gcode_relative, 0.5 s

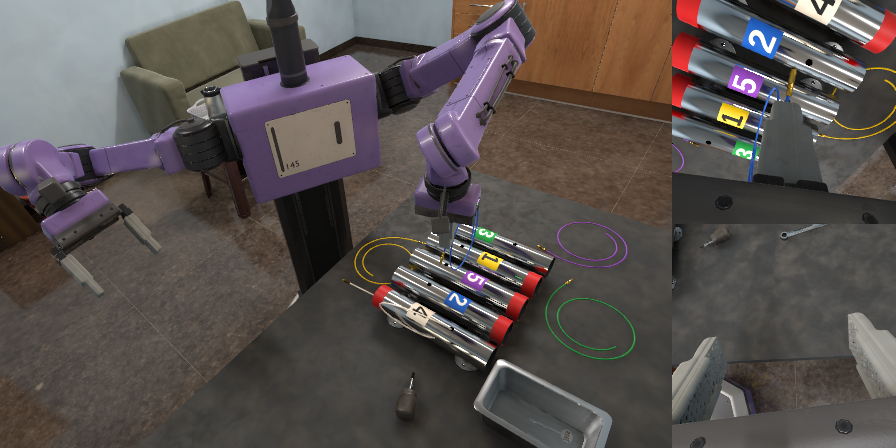R 410 -393 309, 58 40 -71, 57 -82 0, 94. L 495 132 214, -8 9 -99, -73 -68 0, 0. Base. Camera 959 -167 737, -74 17 -65, 33 94 -13

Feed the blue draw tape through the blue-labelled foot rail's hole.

T2 G91 G1 X-20.8 Y-5.1 Z-50.7 A-0.1 B0.1 C17.7 S0.0
